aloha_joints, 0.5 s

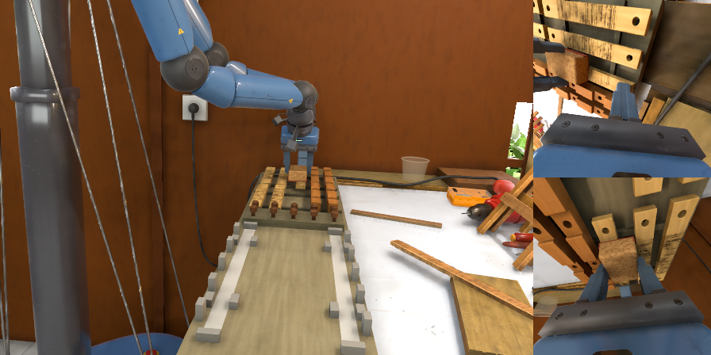R joints -28 16 70 20 -70 -53, 498 89 82, 10 42 -90, -97 22 -1, 50. L joints 11 25 53 25 -89 -26, 536 207 65, -10 -44 -89, 20 87 -45, 0. Torso joints 814. Base. Camera 240 -1128 349, 14 96 -24, 99 -13 4
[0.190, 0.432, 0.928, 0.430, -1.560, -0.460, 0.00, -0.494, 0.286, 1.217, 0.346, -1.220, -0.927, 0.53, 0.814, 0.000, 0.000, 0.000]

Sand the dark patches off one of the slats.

[0.186, 0.433, 0.924, 0.429, -1.556, -0.458, 0.00, -0.537, 0.345, 1.117, 0.336, -1.174, -0.895, 0.42, 0.814, 0.000, 0.000, 0.000]
